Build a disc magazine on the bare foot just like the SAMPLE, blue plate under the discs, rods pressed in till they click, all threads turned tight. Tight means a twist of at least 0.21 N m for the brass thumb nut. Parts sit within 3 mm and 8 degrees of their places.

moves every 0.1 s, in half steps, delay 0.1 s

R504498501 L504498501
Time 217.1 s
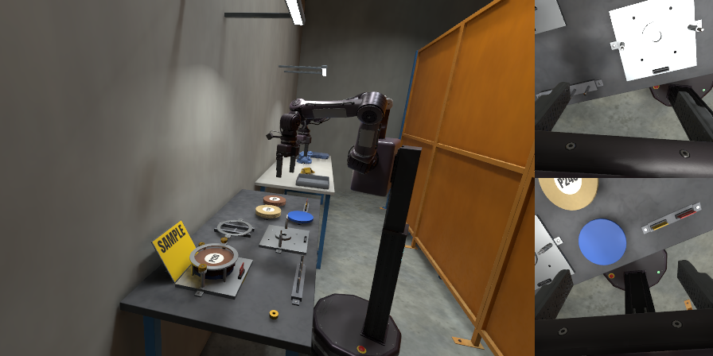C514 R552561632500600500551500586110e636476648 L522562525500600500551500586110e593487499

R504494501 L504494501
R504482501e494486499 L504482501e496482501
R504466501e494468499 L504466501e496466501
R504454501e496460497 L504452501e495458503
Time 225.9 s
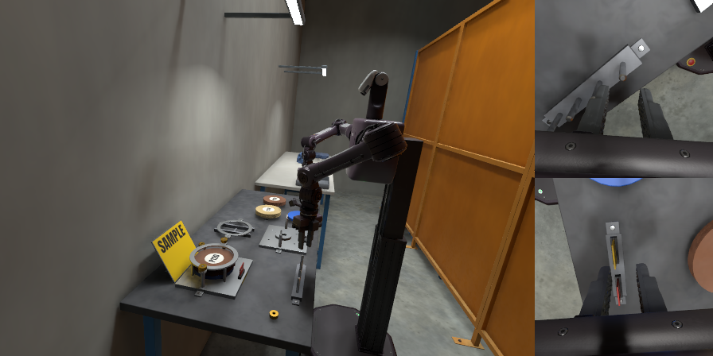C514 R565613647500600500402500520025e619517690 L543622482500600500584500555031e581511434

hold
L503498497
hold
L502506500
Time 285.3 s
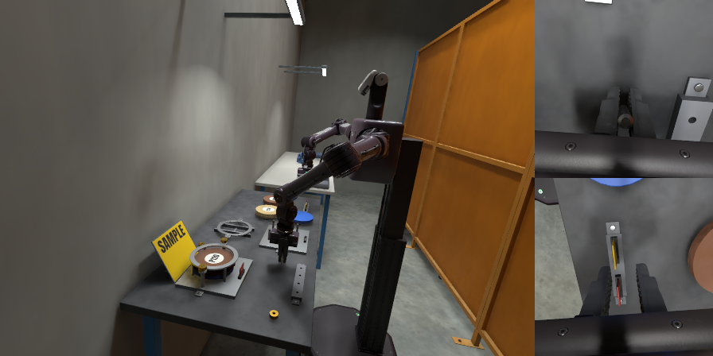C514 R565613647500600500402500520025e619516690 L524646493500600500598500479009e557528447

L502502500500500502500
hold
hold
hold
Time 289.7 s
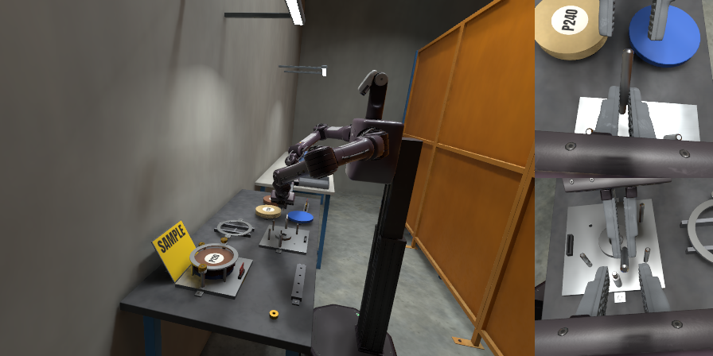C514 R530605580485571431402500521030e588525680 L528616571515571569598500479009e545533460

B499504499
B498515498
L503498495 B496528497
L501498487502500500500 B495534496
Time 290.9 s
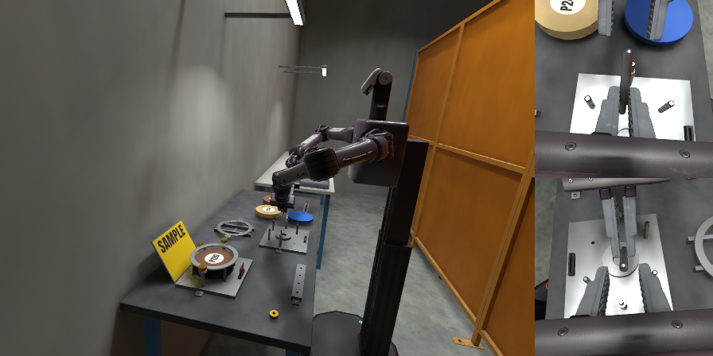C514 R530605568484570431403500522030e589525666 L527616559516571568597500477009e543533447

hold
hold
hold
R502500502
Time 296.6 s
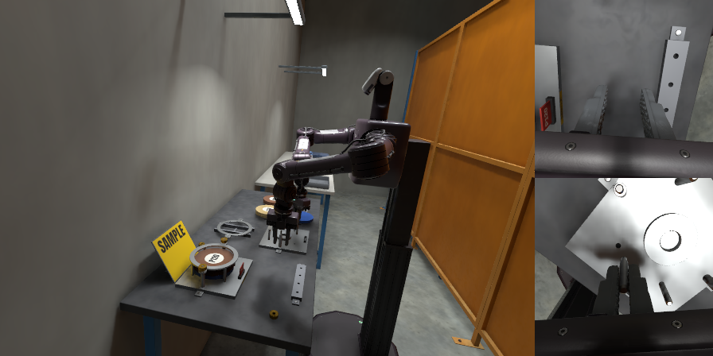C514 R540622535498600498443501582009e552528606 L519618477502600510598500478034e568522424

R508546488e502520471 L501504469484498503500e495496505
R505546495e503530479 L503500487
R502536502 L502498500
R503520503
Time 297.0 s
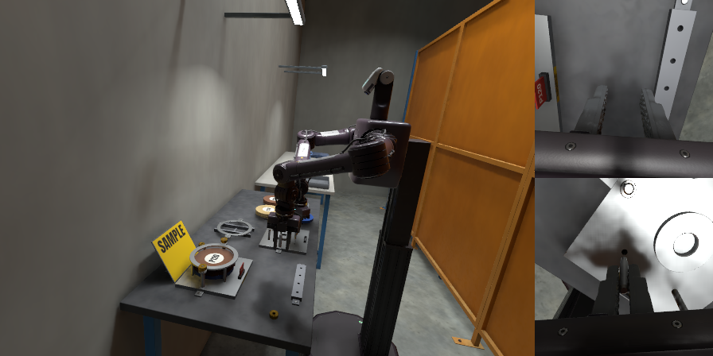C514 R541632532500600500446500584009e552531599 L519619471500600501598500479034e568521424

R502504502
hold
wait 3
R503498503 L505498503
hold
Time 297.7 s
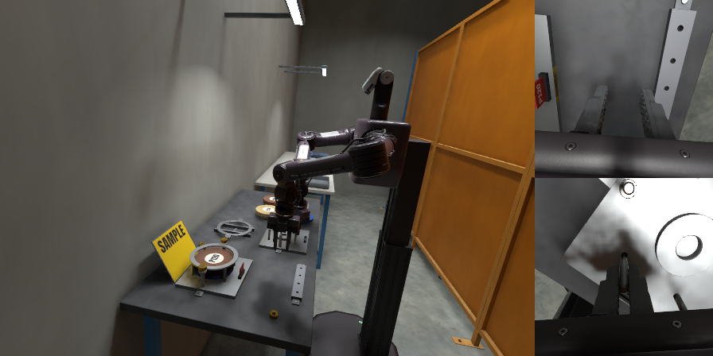C514 R541633532500600500446500584009e553533599 L519619471500600500598500479034e568521424

hold
hold
R502500502
R502506502
R504508501
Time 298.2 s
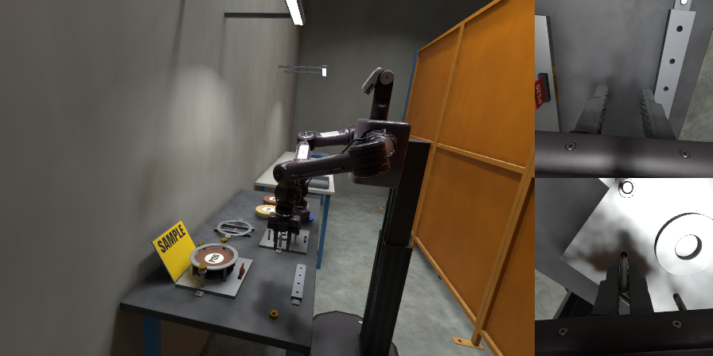C514 R541634533500600500446500584009e553533599 L520619471500600500598500479034e568521424

R504508501
R502506502
R502506502
R502506502
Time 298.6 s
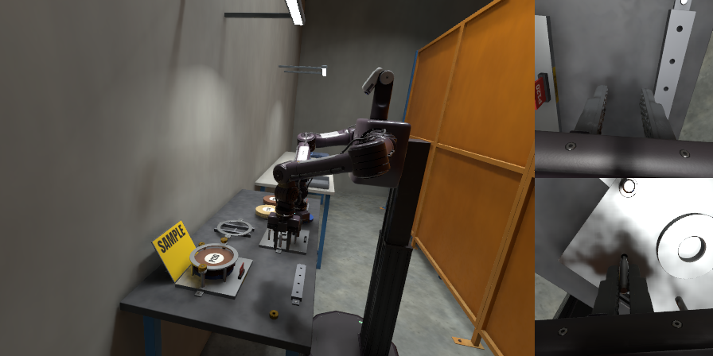C514 R541636533500600500446500584009e553534598 L520619471500600500598500479034e568521424

R502506502
R500504502
hold
R502498502
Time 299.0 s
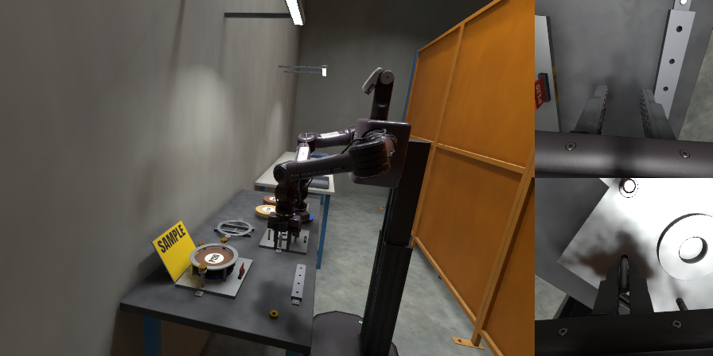C514 R541636532500600500446500584009e553535598 L520619471500600500598500479034e568521424

hold
hold
hold
hold
hold
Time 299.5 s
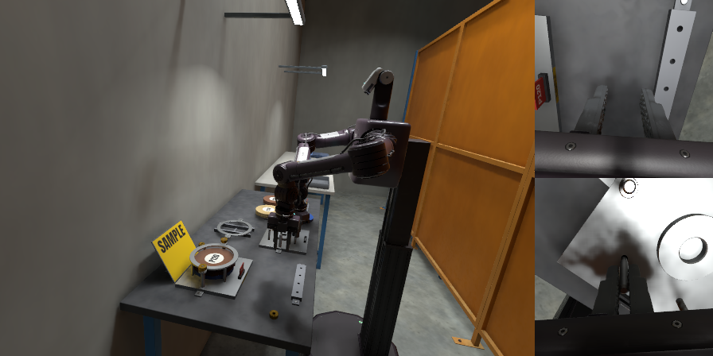C514 R541636532500600500446500584009e553535598 L520619471500600500598500479034e568521424

R500498502
R500496502
hold
R500496502
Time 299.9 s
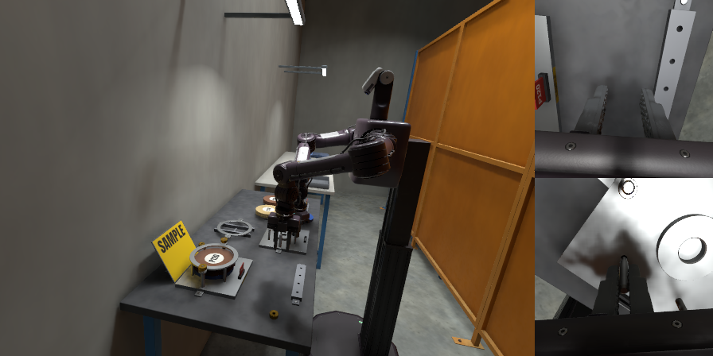C514 R541636532500600500446500584009e553535598 L520619471500600500598500479034e568521424

hold
R502498502
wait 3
R502500502
R502502502
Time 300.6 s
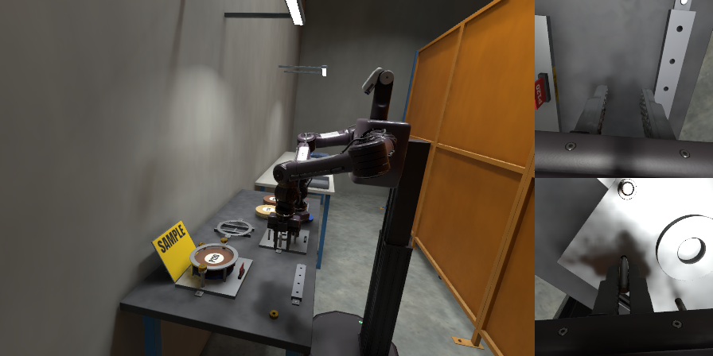C514 R541636532500600500446500584009e553535598 L520619471500600500598500479034e568521424

R502502502
R502502502
R502502502
R502502502
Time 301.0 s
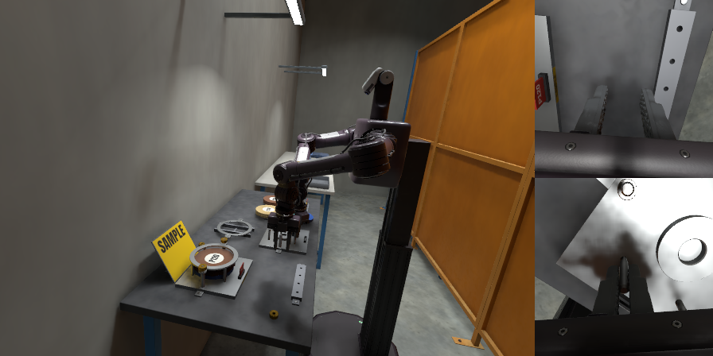C514 R540637533500600500446500584009e553535598 L520619471500600500598500479034e568521424

R502502502
hold
R504500501
hold
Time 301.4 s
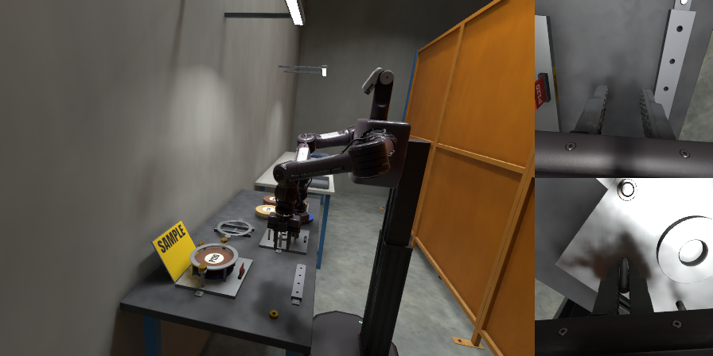C514 R540637533500600500446500584009e553535598 L520619471500600500598500479034e568521424

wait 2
R502500502
R502504502
R502506502
R502508502
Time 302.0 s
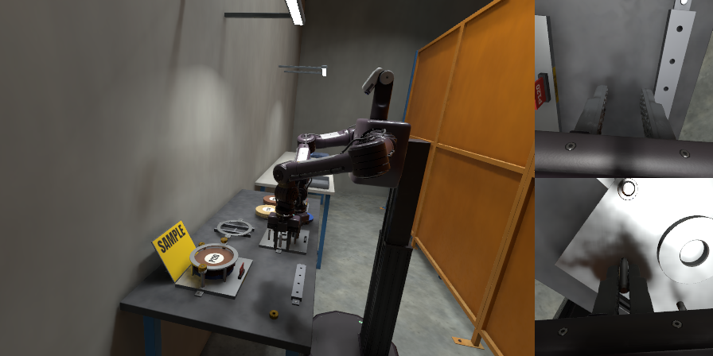C514 R541638532500600500446500584009e553536598 L520619471500600500598500479034e568521424

R502508502
R502506502
R502510502
R502514502
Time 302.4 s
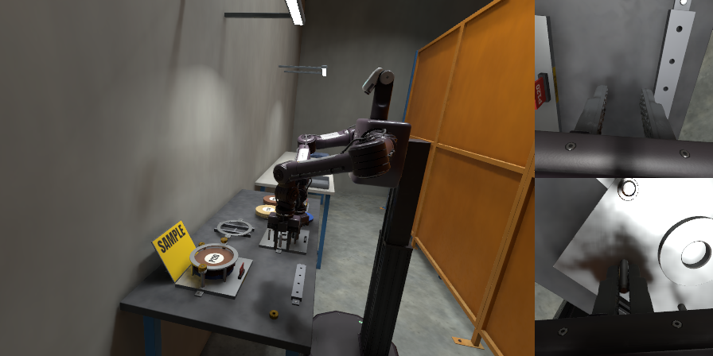C514 R541639532500600500446500584009e553537597 L520619471500600500598500479034e568521424

hold
R505508503
R505504503
R505500503
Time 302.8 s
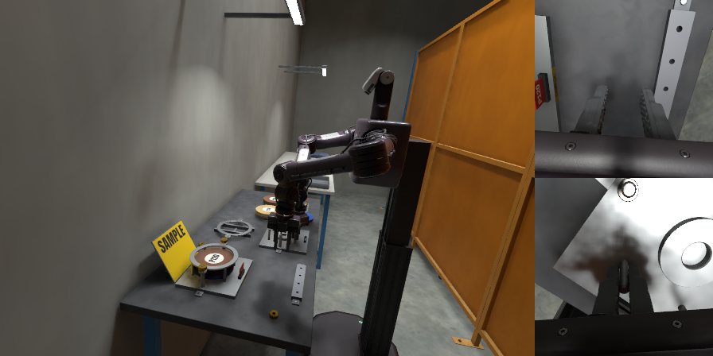C514 R540639532500600500446500584009e553537597 L520619471500600500598500479034e568521424

R505498503
R505494503
R505492503
hold
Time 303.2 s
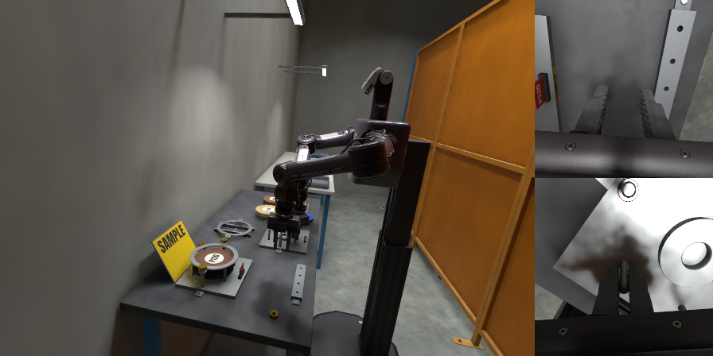C514 R540639532500600499446500584009e553537598 L519619471500600501598500479034e568521424

hold
R504498501
R504498501500500500500
hold
hold
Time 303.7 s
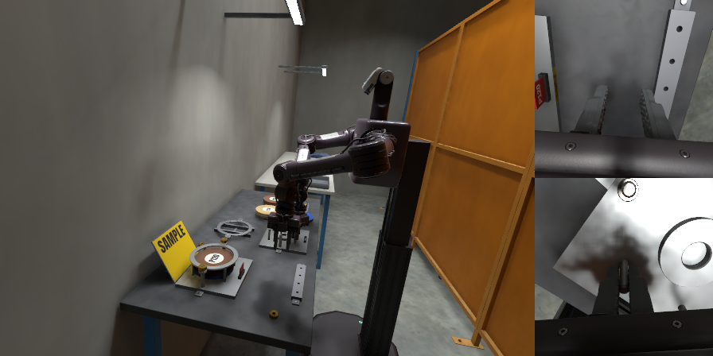C514 R540639532499600500446500584009e553537598 L520619471500600500598500479034e568521424

R505498503500500500521
hold
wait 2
R502498502
hold
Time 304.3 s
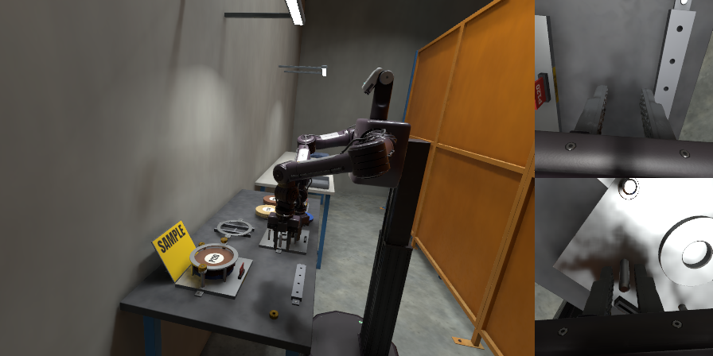C514 R541639532500600500446500584028e553537598 L520619471500600500598500479034e568521424

R500490502
R502466502
R504446509502498500495
R510436528502496500500
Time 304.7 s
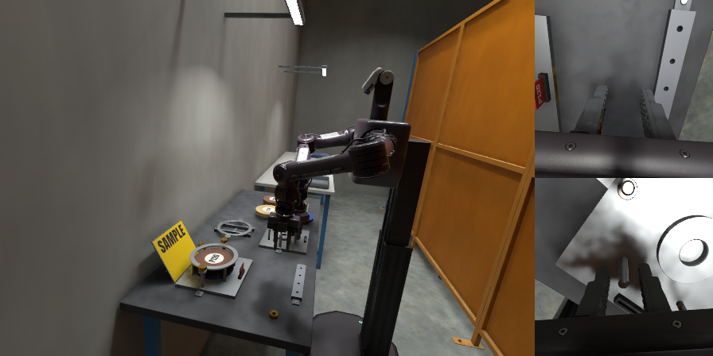C514 R541636532500600500446500584030e553535599 L519619471500600500598500479034e568521424

R516444552500492500500
R522468581500486500500e503468579
R526490599500484500500
R527498603500484500500
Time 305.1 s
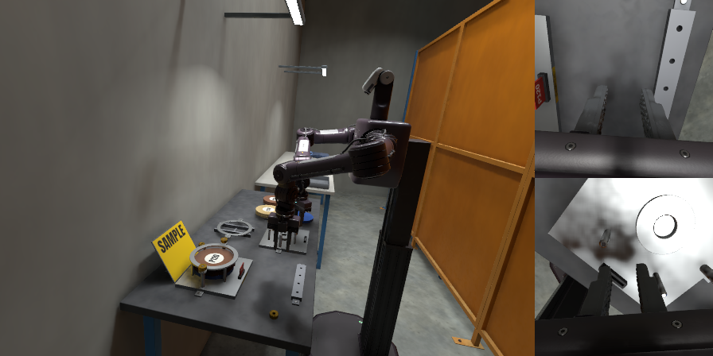C514 R543625543499600500440500580025e553528611 L520619471500600501598500479034e568521424

R529498602500484498500
R529500602500484498500e534480589
R529500602502482500500
R529500602502482500500
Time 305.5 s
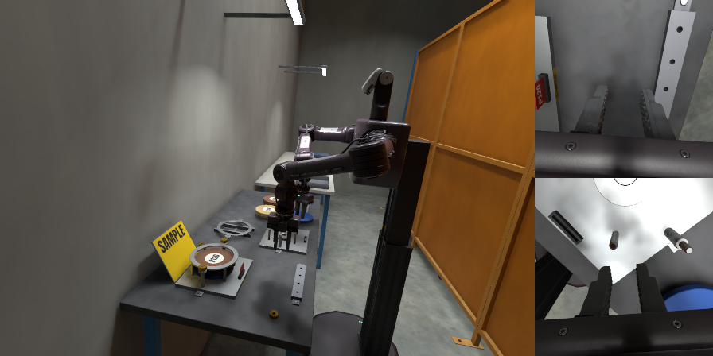C514 R549625566500600500431500572025e559524632 L520619471500600500598500479034e568522424

R529500602500484500500
R529500602500484500500e565480580
R527498603500484500500
R527498601500484500500
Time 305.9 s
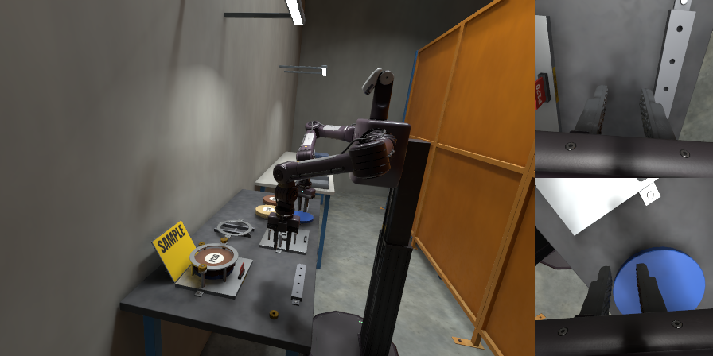C514 R555625589500600500422500562025e572520652 L520619471500600501598500479034e569521424

R529500602502484500500
R529500602502484500500e597504560
R529500602500482500500e606508554
R529500602500482500500e612514545
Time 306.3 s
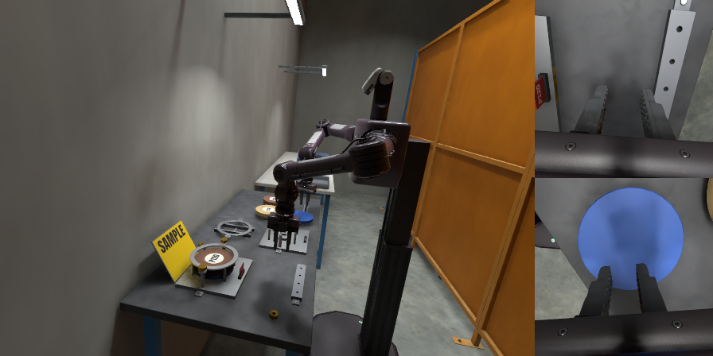C514 R560625611500600500415500552025e593519667 L520619471500600501598500479034e569521424

R529500602502484500500
R529500602502484500500
R527498601500484500500
R527498601500484500500
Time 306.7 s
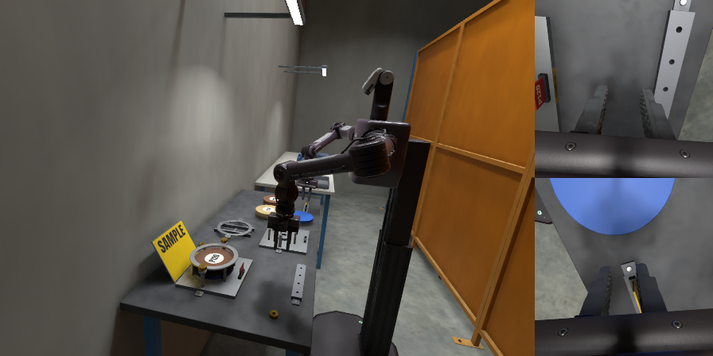C514 R566625634500600500408500540025e618521675 L520619471500600500598500479034e568521424

R527500601502482502500
R529500600502482502500
R527502594500484500500
R522512579500486500500
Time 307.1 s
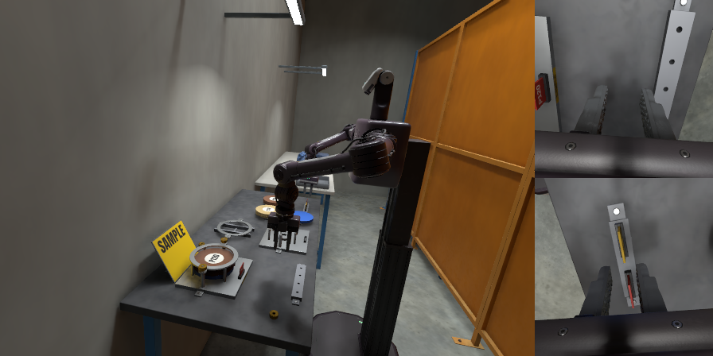C514 R572625657499600500404499528025e636523675 L520619471500600500598500479034e568521424

R515524558502490500500
R508532529
R504530507
R502516500
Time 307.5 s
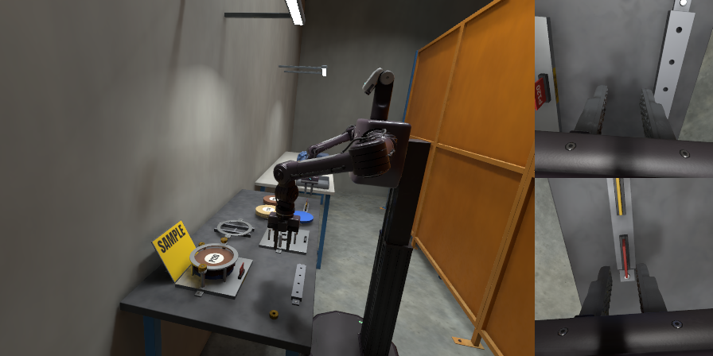C514 R575630670500600500402500521025e639523674 L520619472500600500598500479034e568521424

hold
hold
hold
hold
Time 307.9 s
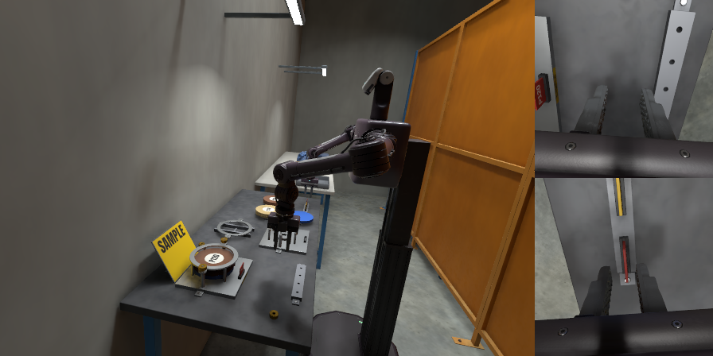C514 R576632670500600500402500521025e639523675 L520619471500600500598500479034e568521424

hold
R500498498
R500498498
hold
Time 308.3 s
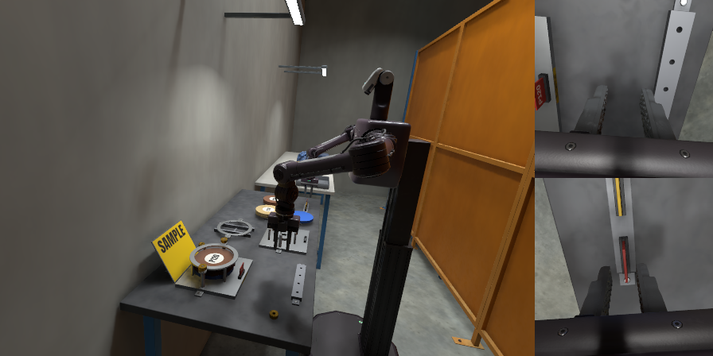C514 R575632670500600501402500521025e638523675 L520619471500600500598500479034e568521424

R502500498
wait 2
R502510502
R501524506
R501532506
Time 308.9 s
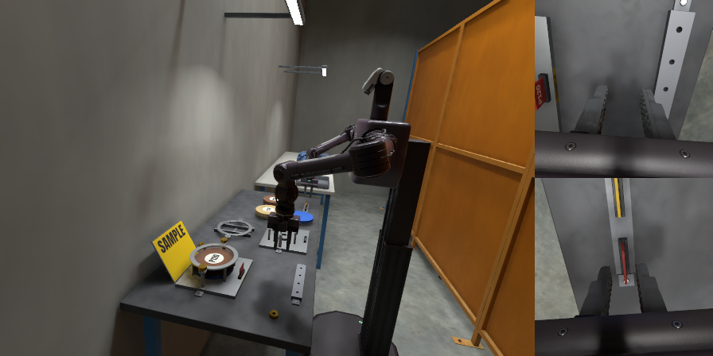C514 R575633670500600501402500521025e638523675 L520619471500600500598500479034e568521424

R503534503
R502530502
R502524500
R502514500
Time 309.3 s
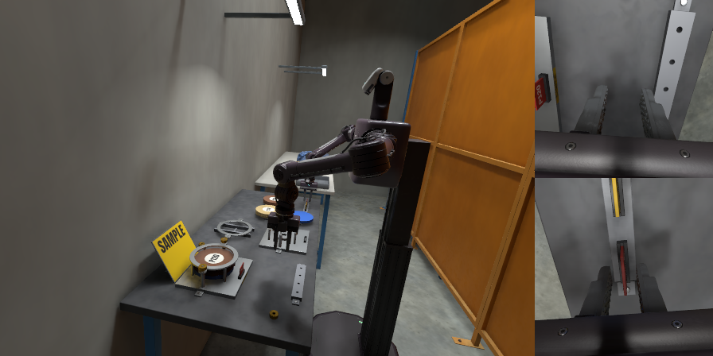C514 R575641671500600500402500521025e633524675 L520619472500600500598500479034e568521424

hold
hold
R502498498500500500475
hold
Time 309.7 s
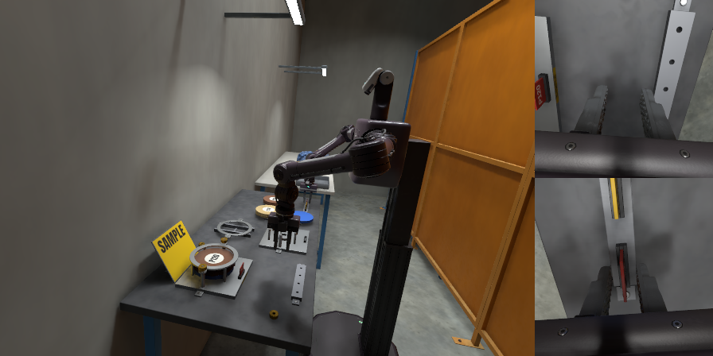C514 R575643671500600501402500521025e632524675 L520619471500600500598500479034e568521424

hold
hold
hold
R502498500
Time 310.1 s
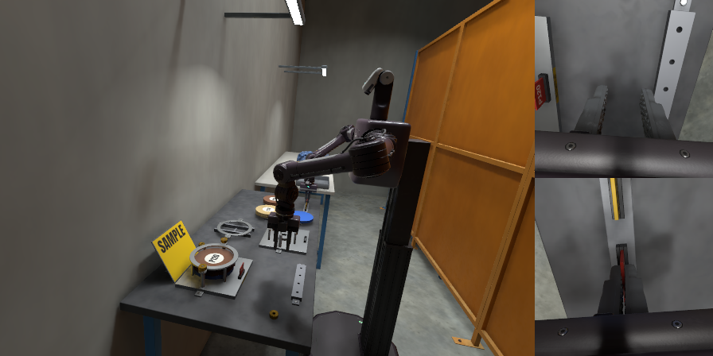C514 R575643671500600500402500521002e632524675 L520619471500600500598500479034e568521424

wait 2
R502476500
R502452498
R500436484
R498432466500498502500
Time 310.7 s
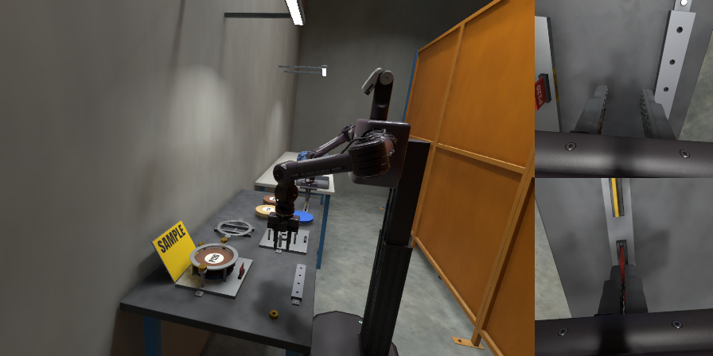C514 R575638671500600500402499521002e635524675 L520619472500600500598500479034e568521424

R492450436499498504500
R487476407497500507500
R485492395498500509500
R484498393498500509500
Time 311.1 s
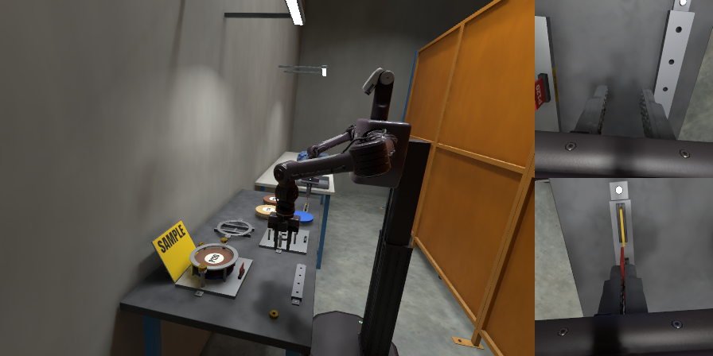C514 R573627658496600500402496520002e639523674 L520619471500600500598500479034e568521424

R484498393498500509500
R486498392498498509500
R486498392497498507500
R486498392497500507500
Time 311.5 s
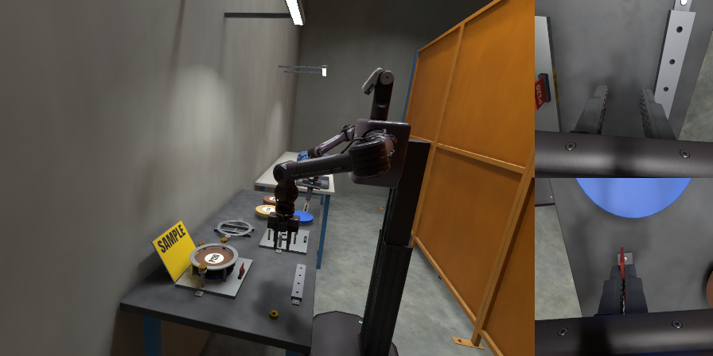C514 R570627634490599499403490520002e629524675 L520619471500600500598500479034e568521424

R486500392500500508500e393510487
R487500394500500508500e384512477
R485498395498500509500e385520464
R486498392498498509500e383526452
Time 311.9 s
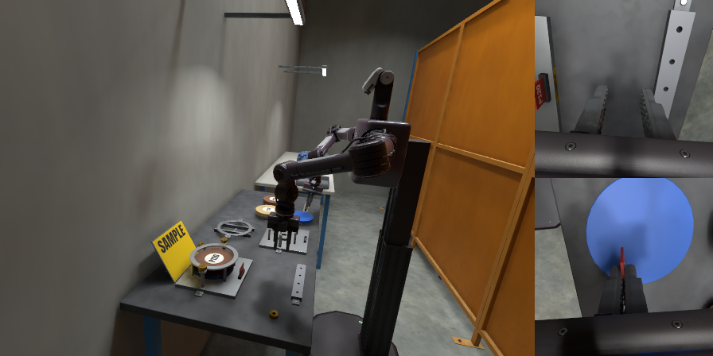C514 R566627610484599498403485520002e606527672 L520619471500600500598500479034e568521424

R486498392498498509500e381526434
R487498394498500509500e386528421
R487498394497500507500e395528407
R485498395497500507500
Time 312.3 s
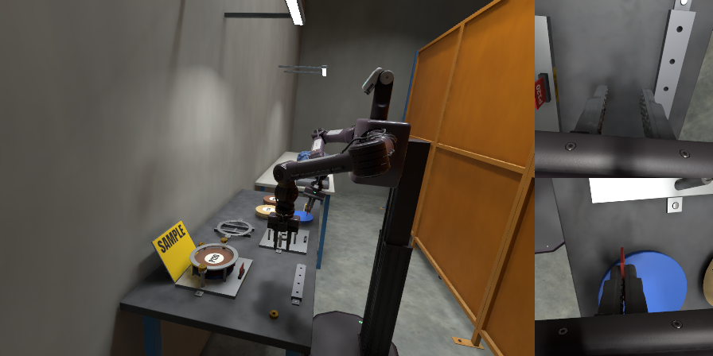C514 R562627586478597497404479520002e580533658 L520619471500600500598500479034e568521424

R487498394498500509500e420524389
R486498392498500509500e423500376
R487498394498498509500e434480369
R488500400500498508500e452484376
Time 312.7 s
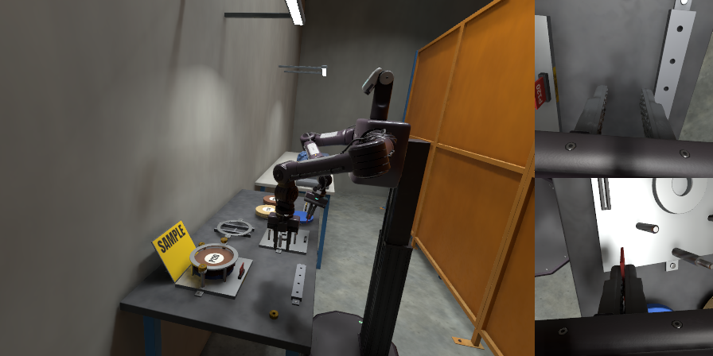C514 R559627562472596495406474520002e561536633 L520619471500600500598500479034e568521424

R492512418499500506500e473504406
R496528444499500504500e492520436
R498536474
R501536494
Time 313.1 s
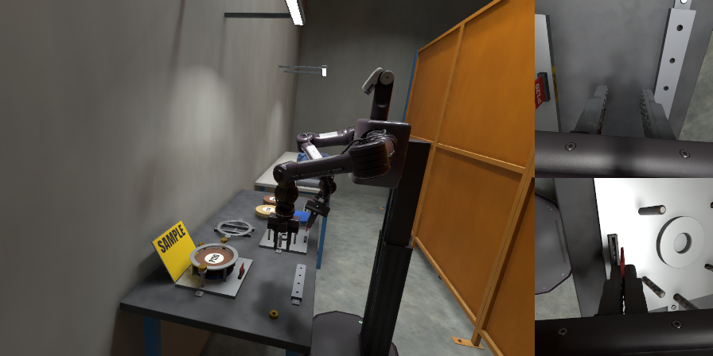C514 R556630543468595496407469519002e554537611 L520619471500600501598500479034e568521424

R502522502
hold
hold
hold
